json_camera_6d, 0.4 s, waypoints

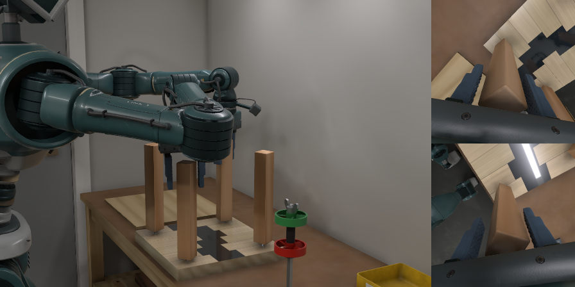R -67 86 1303, 1 98 19, 98 -5 18, 58. L 22 37 1567, 0 98 20, -49 17 -85, 58. Base. Camera 549, 0 -98 -20
{"right": {"position": [-0.067, 0.086, 1.303], "rotation": [-0.187, -0.188, 0.964, 0.982, -0.050, 0.181], "gripper": 0.058}, "left": {"position": [0.022, 0.037, 1.567], "rotation": [0.869, 0.101, -0.484, -0.494, 0.173, -0.852], "gripper": 0.058}, "base": [0.000, 0.000, 0.000]}

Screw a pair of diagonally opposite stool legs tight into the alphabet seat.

{"right": {"position": [-0.066, 0.086, 1.303], "rotation": [-0.862, -0.082, 0.501, 0.507, -0.175, 0.844], "gripper": 0.030}, "left": {"position": [0.022, 0.036, 1.568], "rotation": [0.945, -0.067, 0.319, 0.326, 0.189, -0.926], "gripper": 0.030}, "base": [0.000, 0.000, 0.000]}
